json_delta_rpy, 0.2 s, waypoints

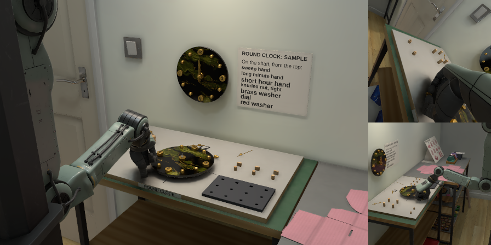R 512 -66 870, 6 -17 -98, 95 32 0, 0, tips 23 41 129, 25 67 131, 8 52 83, -13 49 74. Base. Camera -572 -467 1517, 90 22 -38, 23 -97 -2

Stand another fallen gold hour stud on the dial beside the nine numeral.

{"arm": {"position": {"x": 1.3, "y": 3.8, "z": 3.0}, "rotation": {"roll": 0.0, "pitch": 0.0, "yaw": 1.0}, "thumb": {"thumb_x": 0.7, "thumb_y": 4.5, "thumb_z": -1.5}, "index": {"index_x": -0.1, "index_y": -3.9, "index_z": -2.2}, "middle": {"middle_x": 0.0, "middle_y": 0.0, "middle_z": -3.9}, "ring": {"ring_x": 0.0, "ring_y": 0.5, "ring_z": -3.0}}}
